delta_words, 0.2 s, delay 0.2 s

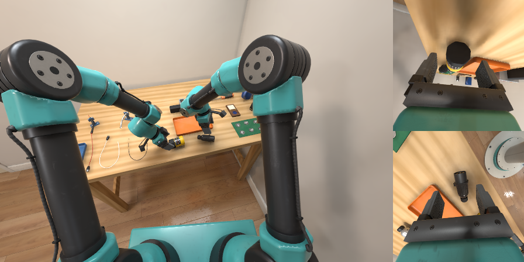R 66 584 537, 31 95 -9, -23 -1 -97, 68. L -154 636 480, 49 85 20, -38 1 92, 82. Camera 698, 0 76 65, 100 0 0

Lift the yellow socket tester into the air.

R right 0 L right 18 down 32 away 7 tipaway 0 close 12
